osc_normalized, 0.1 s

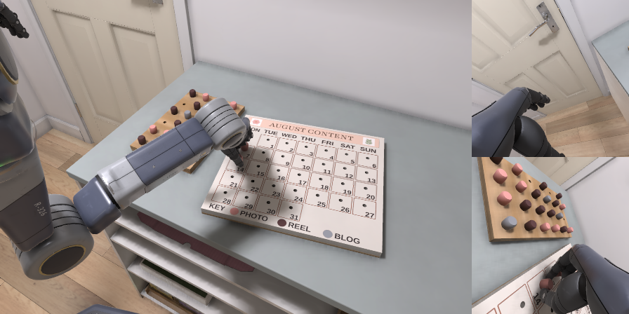R 463 -346 795, 13 -27 -95, 92 40 1, 6, tips 15 31 124, 16 60 125, 7 45 63, -10 42 56, -22 42 51. L 514 208 1006, 0 0 -100, -100 0 0, 96, tips 15 12 123, 21 -106 124, 4 -106 125, -13 -107 122, -28 -104 102. Base. Camera -80 -486 1353, 69 18 -70, 23 -97 -3

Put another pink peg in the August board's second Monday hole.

[-0.001, -0.003, 0.003, 0.000, 0.000, 0.000, 0.88, 0.000, -0.032, 0.006, -0.003, 0.028, 0.006, 0.000, 0.000, 0.000, 0.000, 0.000, 0.000, 0.000, 0.000, 0.000, 0.000, 0.000, 0.000, 0.000, 0.000, 0.000, -1.00, 0.000, 0.000, 0.000, 0.000, 0.000, 0.000, 0.000, 0.000, 0.000, 0.000, 0.000, 0.000, 0.000, 0.000, 0.000, 0.000, 0.000, 0.000]
